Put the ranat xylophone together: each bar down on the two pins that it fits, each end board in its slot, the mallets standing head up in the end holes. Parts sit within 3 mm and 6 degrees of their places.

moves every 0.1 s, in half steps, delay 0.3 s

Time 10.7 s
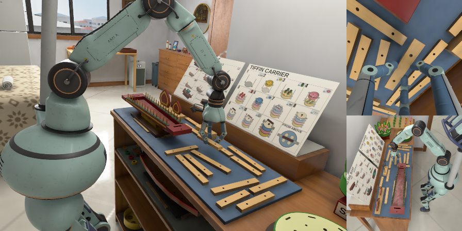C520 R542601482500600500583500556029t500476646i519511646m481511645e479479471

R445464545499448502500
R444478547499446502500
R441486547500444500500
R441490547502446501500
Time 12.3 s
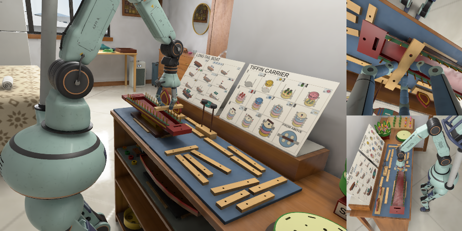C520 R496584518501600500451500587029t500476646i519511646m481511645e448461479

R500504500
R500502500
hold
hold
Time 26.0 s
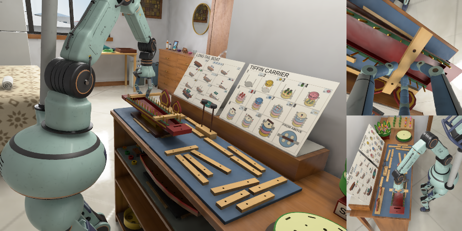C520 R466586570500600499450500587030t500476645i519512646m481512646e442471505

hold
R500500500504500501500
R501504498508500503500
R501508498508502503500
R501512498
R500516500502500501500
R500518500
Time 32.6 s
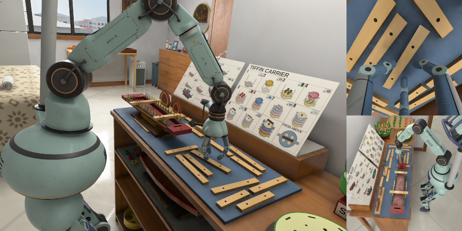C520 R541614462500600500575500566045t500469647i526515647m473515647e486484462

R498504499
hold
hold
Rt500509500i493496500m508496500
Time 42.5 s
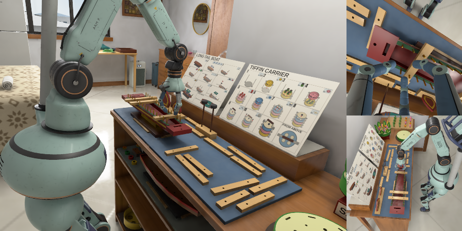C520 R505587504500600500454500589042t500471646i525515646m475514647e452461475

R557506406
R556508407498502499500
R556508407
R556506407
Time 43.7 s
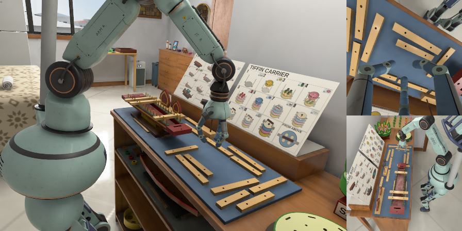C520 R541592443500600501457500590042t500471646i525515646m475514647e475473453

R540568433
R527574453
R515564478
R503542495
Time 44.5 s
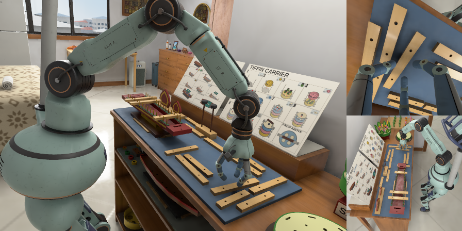C520 R553612423500600500458500591042t500471646i525515646m475514647e491492442

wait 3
R499502502
R499504502
R499512502
R500520500
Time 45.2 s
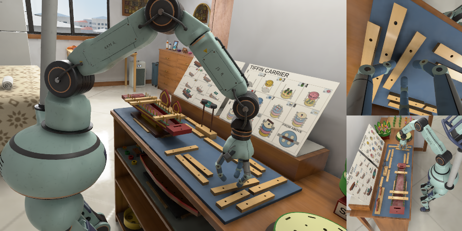C520 R553612423501600500458500591042t500471646i525515646m475514647e491492442

R500522500
R500516500
R500510500
hold
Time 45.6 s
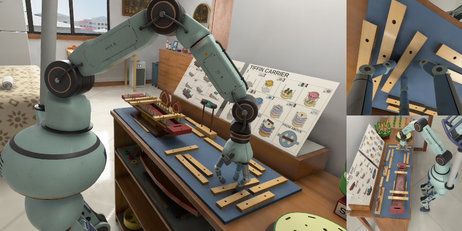C520 R553615423500600500458500591042t500471646i525515646m475514647e492494442

hold
hold
Rt500506500i495497500m505497500
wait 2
Rt500504500i497498500
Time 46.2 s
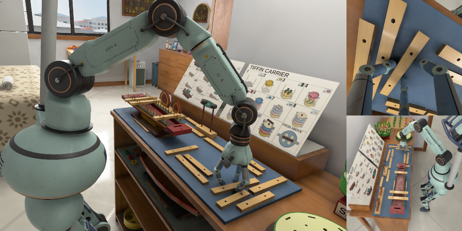C520 R553617423500600500458500591042t500471646i525515646m475514647e493494442

Rt500506499i496496500m502498499
Rt500508499i495495500m503498499
Rt500509498i494494499m504497498
Rt500510497i495493498m504496498
Rt500510496i496492497m503495498
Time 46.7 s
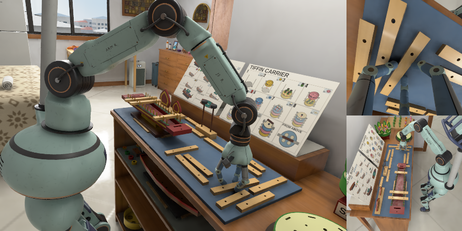C520 R553617423501600500458500591032t500476647i520513647m480512647e493494441

Rt500510495i498491496m502494498
hold
hold
R497472505
R492442512
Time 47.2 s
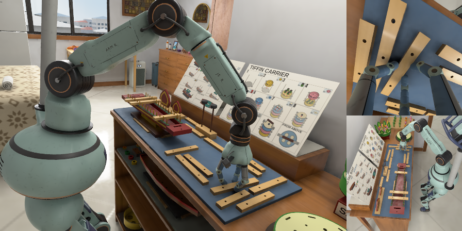C520 R553617423500600500458500591029t500477647i519512647m481512646e493494442

R483426529
R473424547
R465434563
R456446576501498503500
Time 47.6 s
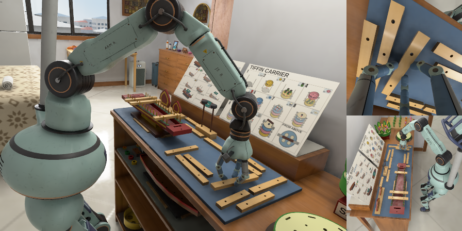C520 R552609425501600500458501591029t500476647i519511646m482512646e488487444

R451462580
R448472583
R448480588502498501500
R449486589
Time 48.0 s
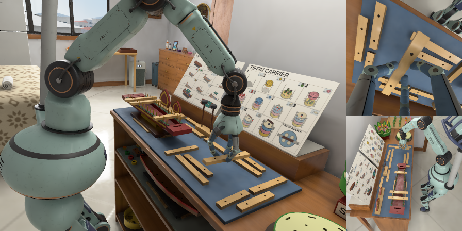C520 R543595439501600500457501590029t500476647i519511646m482512646e477475453

R447488589
R448488588500498500500
R449488586
R447488589502498501500
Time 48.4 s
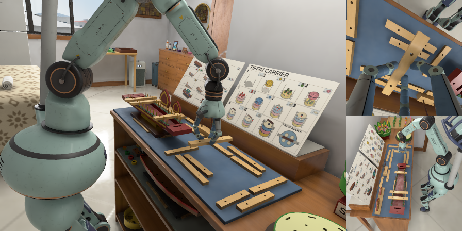C520 R532591458500600500457500590029t500476647i519511646m482512646e467468461

R447490589
R448490588502498501500
R448488588
R448488588
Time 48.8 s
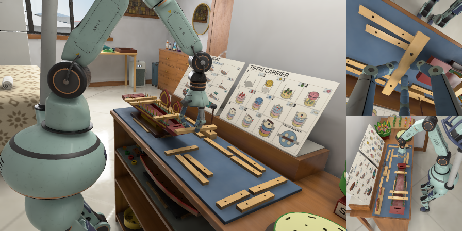C520 R520589478501600499455501589029t500476647i519511646m482512646e459463468

R449490586502498501500
R447488589
R447488589501498503500
R447488589
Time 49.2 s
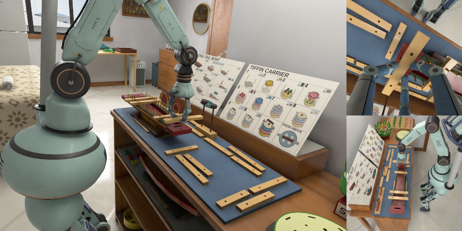C520 R508586497501600499454501589029t500476647i519511646m482512646e452461473

R449490589502498501500
R448490588
R447488589
R448488591502498501500
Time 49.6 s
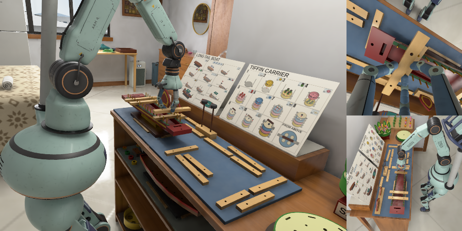C520 R496584516501600499453501588029t500476647i519511646m482512646e447460479

R448490588
R448490588502498501500
R447490589
R447490589503498502500
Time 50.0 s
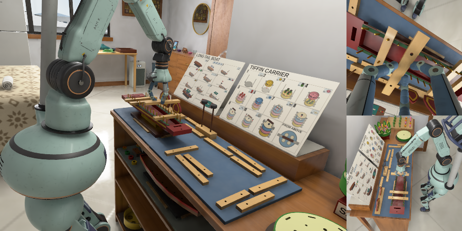C520 R485581533501600499452501588029t500476647i519511646m482512646e444461484

R448492591
R448498588502498501500
R449506586
R453514579
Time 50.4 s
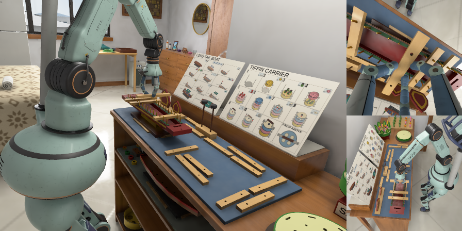C520 R472579555500600500451501587029t500476647i519511646m482512646e441465494

R467524555
R481528531
R492520512
R499510502
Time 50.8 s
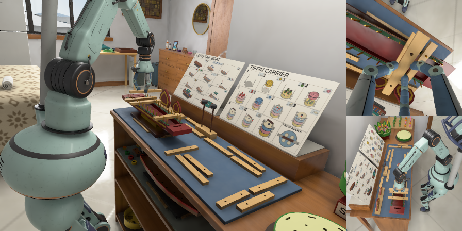C520 R461581573500600499450501587029t500476647i519511646m482512646e439470506

R501506498
R501506498500498500500
hold
hold
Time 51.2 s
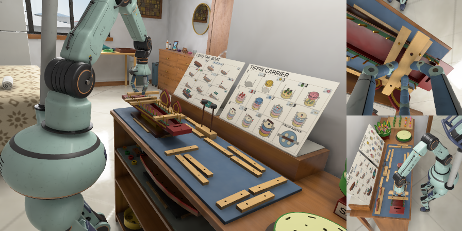C520 R460585575500600500450500587029t500476647i519511646m482512646e440472508

R500500500
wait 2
R500500500499502497500
R499504502499504494500
R499510502499504494500
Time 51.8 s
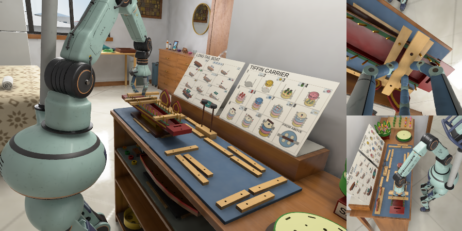C520 R460585575500600500450500586029t500476647i519511646m482512646e440472508

R499514502499502494500
R500514500
R500516500
R500518500
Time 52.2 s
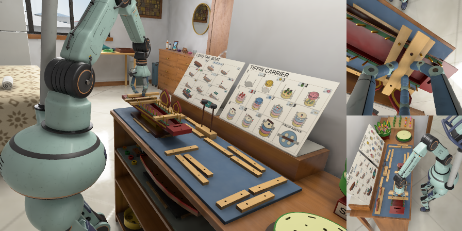C520 R460587575504600499452503588029t500476647i519511646m482512646e439473509

R500520500
hold
R500504500
hold
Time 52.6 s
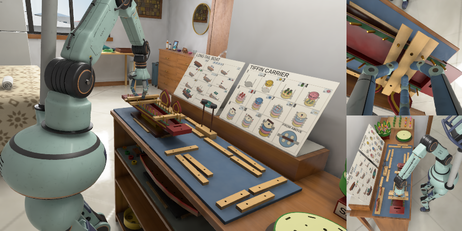C520 R460591575504600499452503588029t500476647i519511646m482512646e439474510

hold
Rt500501500i500500501m499499501
Rt500501500i500500501m499500500
Rt500499500i501500500
Rt500498499i503501499m497501499
Rt500496499i505502499m496502500
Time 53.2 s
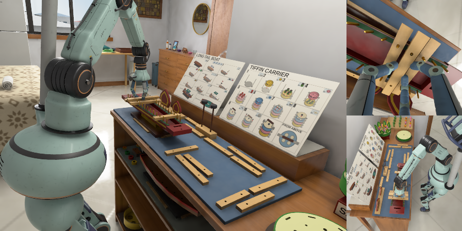C520 R460592575504600499452503588031t500476647i520512647m481512646e440475511

Rt500493499i508504499m492504500
Rt500494500i506503500m494503501
Rt500497500
hold
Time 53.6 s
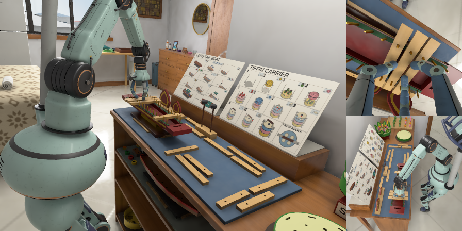C520 R460592575504600499452503588037t500472647i523513646m478514646e440475511

R499500502m499500500
hold
hold
R500494500
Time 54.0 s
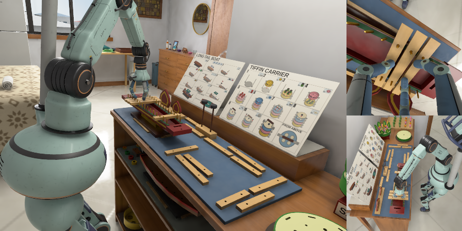C520 R460592575504600499452503588047t500468647i527516646m473516647e439475511

R505478496
R511464488
R530460463
R552464438499500502500
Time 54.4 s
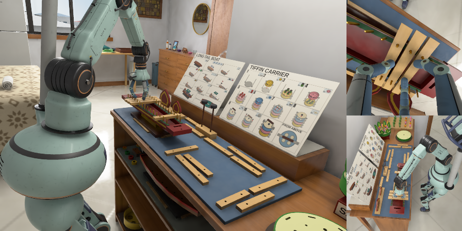C520 R460590575505600499452503588047t500468647i527516646m473516647e439474510

R562478426
R566490421
R567498420
R567504422
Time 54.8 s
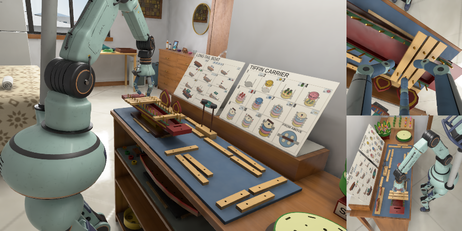C520 R470583564504600499452503588047t500468647i527516646m473516647e442468500

R568506421500500500500
R568508418
R568508418
R567508420498498499500
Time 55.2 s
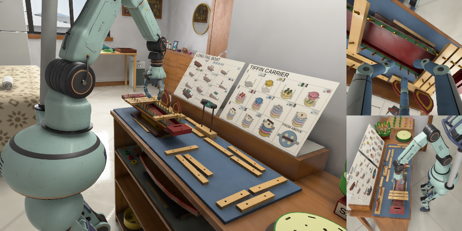C520 R485583546503600500452502588047t500468647i527516646m473516647e446465491

R567508420
R566508421
R567508420499500502500
R568508421
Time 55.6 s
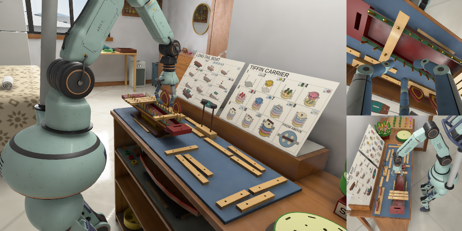C520 R500585528503600500451502587047t500468647i527516646m473516647e451464484

R569510419
R567510420
R568508418
R567508420
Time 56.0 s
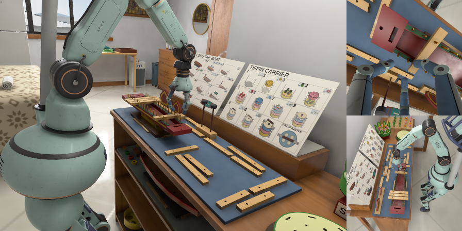C520 R515587511502600500451501587047t500468647i527516646m473516647e458466479

R566508421
R566508421
R567508420
R567508420500498500500
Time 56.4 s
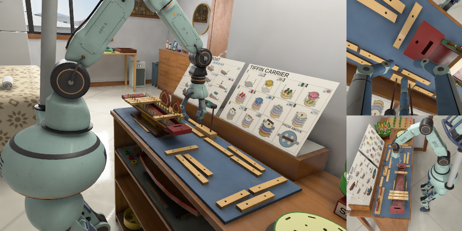C520 R529588493501600500451501587047t500468647i527516646m473516647e466469474

R567508420
R567510420
R567510422498500499500
R566508421
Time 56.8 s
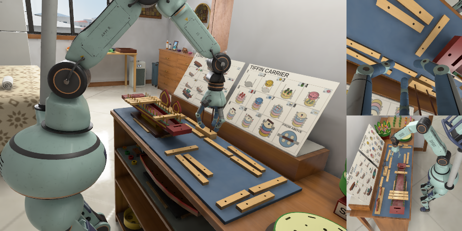C520 R544590475501600500450500587047t500468647i527516646m473516647e476475467

R568508418
R567510420
R566514421500500500500
R566516421
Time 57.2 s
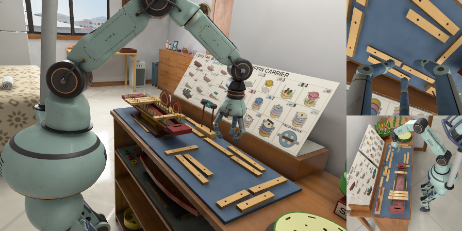C520 R559592458501600500450500587047t500468647i527516646m473516647e485484459

R566524421
R563534425498500499500
R555550433
R546562447
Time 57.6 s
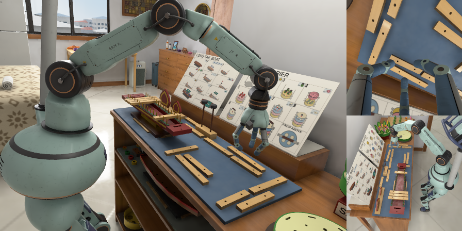C520 R574596440500600500450500587047t500468647i527516646m473516647e496498450

R529562469
R511552488
R502530497
hold
